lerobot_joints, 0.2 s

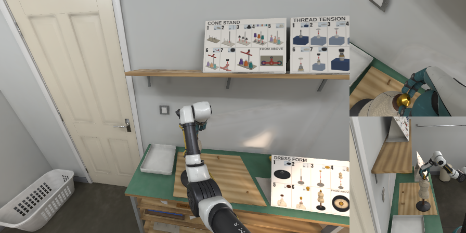R joints 54 -5 84 -18 -103 15, 614 -228 397, 0 0 -100, 93 -36 0, 22, tips 14 28 124, 24 66 125, 6 66 125, -9 40 61, -21 39 55. Torso joints 456. Base. Camera 83 -17 789, 88 -15 -44, -17 -99 0
{"j1.pos": 54.0, "j2.pos": -5.5, "j3.pos": 84.0, "j4.pos": -18.1, "j5.pos": -102.8, "j6.pos": 14.9, "grip.pos": 23, "thumb_x.pos": 13.9, "thumb_y.pos": 28.4, "thumb_z.pos": 124.2, "index_x.pos": 23.7, "index_y.pos": 66.0, "index_z.pos": 125.2, "middle_x.pos": 5.8, "middle_y.pos": 65.7, "middle_z.pos": 124.7, "ring_x.pos": -9.3, "ring_y.pos": 40.0, "ring_z.pos": 61.2, "little_x.pos": -20.9, "little_y.pos": 39.3, "little_z.pos": 54.9, "t1.pos": 455.7, "forward.pos": 0.0, "left.pos": 0.0, "turn_left.pos": 0.0}

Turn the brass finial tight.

{"j1.pos": 54.0, "j2.pos": 2.2, "j3.pos": 87.7, "j4.pos": 7.1, "j5.pos": -105.1, "j6.pos": -5.1, "grip.pos": 23, "thumb_x.pos": 14.1, "thumb_y.pos": 28.7, "thumb_z.pos": 124.0, "index_x.pos": 23.7, "index_y.pos": 66.3, "index_z.pos": 125.2, "middle_x.pos": 5.6, "middle_y.pos": 66.3, "middle_z.pos": 124.7, "ring_x.pos": -9.3, "ring_y.pos": 40.0, "ring_z.pos": 61.3, "little_x.pos": -20.5, "little_y.pos": 39.2, "little_z.pos": 55.0, "t1.pos": 455.7, "forward.pos": -0.1, "left.pos": -0.1, "turn_left.pos": 0.0}
